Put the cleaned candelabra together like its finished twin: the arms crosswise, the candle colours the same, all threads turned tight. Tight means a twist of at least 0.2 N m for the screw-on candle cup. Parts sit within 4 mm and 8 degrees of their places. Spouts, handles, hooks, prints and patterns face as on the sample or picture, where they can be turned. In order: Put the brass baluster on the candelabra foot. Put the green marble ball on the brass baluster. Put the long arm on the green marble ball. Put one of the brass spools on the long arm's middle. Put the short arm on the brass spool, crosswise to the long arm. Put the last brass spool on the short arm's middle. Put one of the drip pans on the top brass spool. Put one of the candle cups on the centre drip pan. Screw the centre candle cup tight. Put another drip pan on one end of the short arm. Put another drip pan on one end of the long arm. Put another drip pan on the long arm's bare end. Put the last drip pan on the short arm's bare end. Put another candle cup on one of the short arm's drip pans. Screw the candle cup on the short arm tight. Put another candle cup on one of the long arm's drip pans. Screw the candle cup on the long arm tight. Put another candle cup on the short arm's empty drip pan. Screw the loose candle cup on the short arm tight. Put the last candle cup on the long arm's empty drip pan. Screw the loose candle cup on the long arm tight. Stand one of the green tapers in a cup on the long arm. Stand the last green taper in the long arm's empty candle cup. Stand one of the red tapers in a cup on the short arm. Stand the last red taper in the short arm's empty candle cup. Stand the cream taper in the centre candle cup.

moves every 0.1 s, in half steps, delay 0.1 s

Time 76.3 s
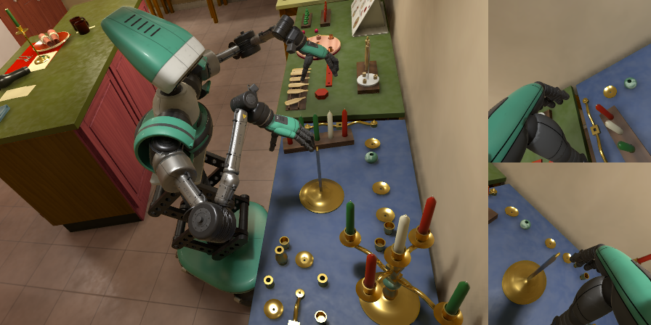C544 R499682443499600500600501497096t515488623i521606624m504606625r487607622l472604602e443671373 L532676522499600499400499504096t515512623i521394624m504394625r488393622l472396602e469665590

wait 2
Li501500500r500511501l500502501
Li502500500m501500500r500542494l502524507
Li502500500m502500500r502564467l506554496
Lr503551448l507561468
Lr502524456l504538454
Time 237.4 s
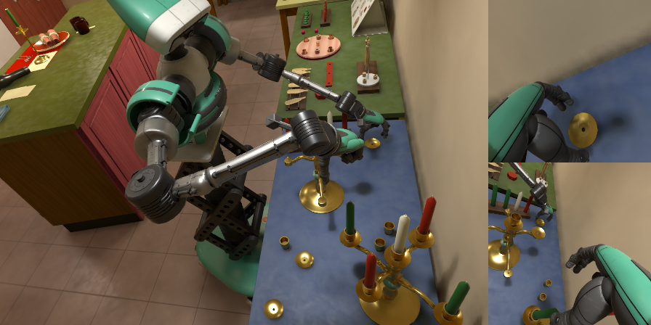C544 R524651386500600500566501575072t515503624i524590625m506590626r490540566l479539560e429622360 L577746502499600499401499485069t515495624i524410626m506412625r490460566l478461559e491678554

L500524500t500495500i500506500m500505500
Lm500505500
Lt500496500i500505500m500505500
R498498500 Lt500496500i500505500m500505500
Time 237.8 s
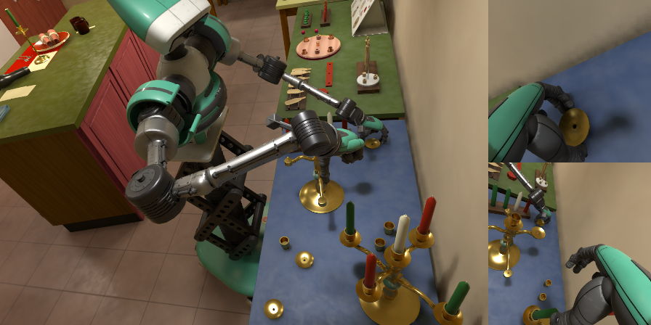C544 R524651386499600500566501575072t515503624i524590625m506590626r490540566l479539560e429622360 L577752502499600499401499485058t515489624i524416625m506418625r490460566l478461559e491678552

Lt500496500i500505500m500505500
Lt500501500i500505500m500500499
Li500505500m500499500
Lt500497500i499501500m500502500
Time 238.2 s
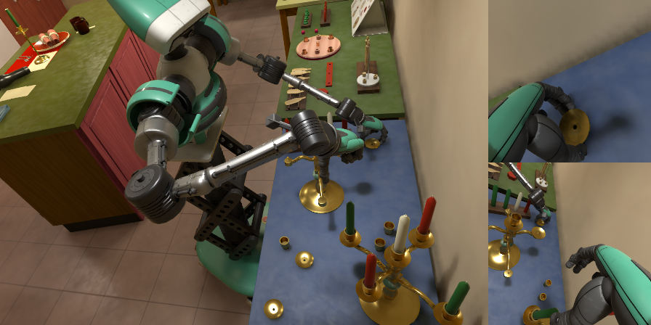C544 R524650386499600500566501575072t515503624i524590625m506590626r490540566l479539560e429622360 L577752502499600499401499485053t515489624i524421625m506420625r490460566l478461559e491678552

Lt500490500i499502500m500505500r500500498l501500499
Lt501485499i499503500m500507499r500500497l501500497
Li500504499
Lt500489498i500506499r500500497
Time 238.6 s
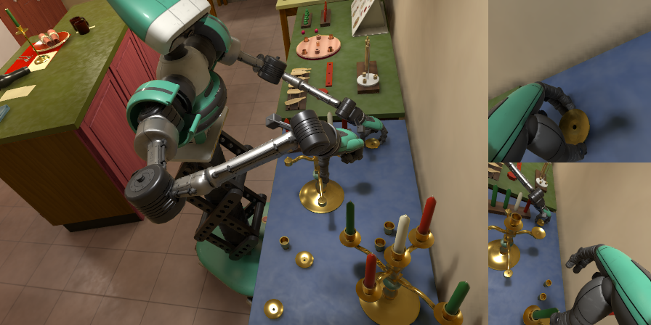C544 R524650386499600500566501575072t515503624i524590625m506590626r490540566l479539560e429622360 L577752502499600499401499485051t516487625i524421626m506421626r490460564l479461557e491678552

L498498500t500490499r500500497l501499498
L498488498t500491499i499504500l501499498
L496474499500502500500r500500497l500499498
L485454495500510500500l500500498
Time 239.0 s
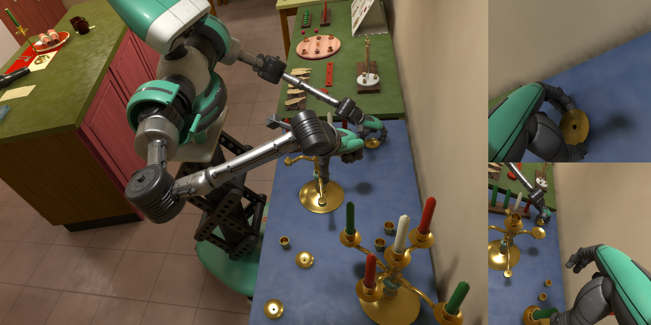C544 R524650386499600500566501575072t515503624i524590625m506590626r490540566l479539560e429622360 L577751501499600499401499485051t515487624i524421625m506421626r490460561l479460555e491678553

L465436486500518500500t500492500m500505499r500499497l500500498
L443424480500524500500l500499498
L428422474500528502500
L419424470500528502500e488482559
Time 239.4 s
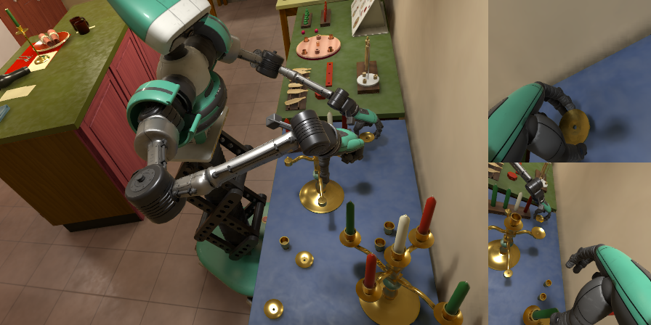C544 R524650386499600500566501575072t515503624i524590625m506590626r490540566l479539560e429622360 L569738499499600499400499498051t515488625i523422626m506421626r490459558l479459552e489677561

L417426468500530502500t500492499i500503500r499499499e491480550
L415428467500530502500e490480545
L415430467500530502500e490482536
L411432467500530502500r500499500e494482532
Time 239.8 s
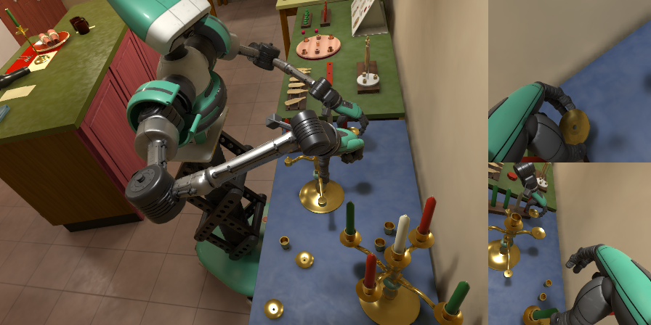C544 R524650386499600500566500575072t515503624i524590625m506590626r490540566l479539560e429622360 L553723493499600500402499518051t515488625i524421626m506421626r490458557l478459552e487673572

L411434467500530502500
L410434465498530502500
L410436464498530502500
L413446467500528500500
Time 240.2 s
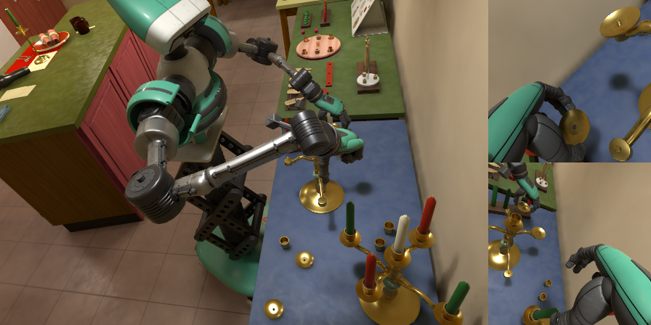C544 R524650386499600500566501575072t515503624i524590625m506590626r490540566l479539560e429622360 L535710487499600499407499537051t515488624i524421626m506421626r490458557l478459552e486670577

L421462470500526500500
L441480476500520502500
L469492487
hold
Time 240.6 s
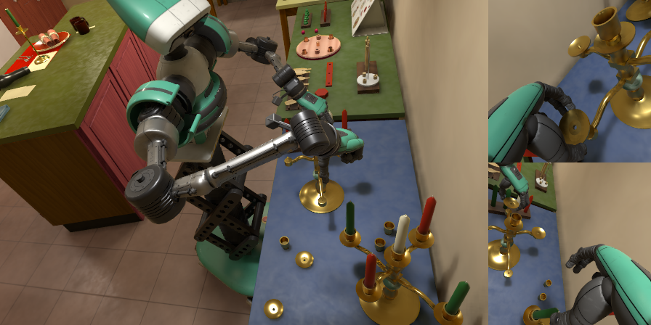C544 R524650386499600500566501575072t515503624i524590625m506590626r490540566l479539560e429622360 L521703482499600500414499551051t515488624i524421626m506421626r490458557l478459552e485670578

hold
hold
L504514501498502500500
L506528501496502499500
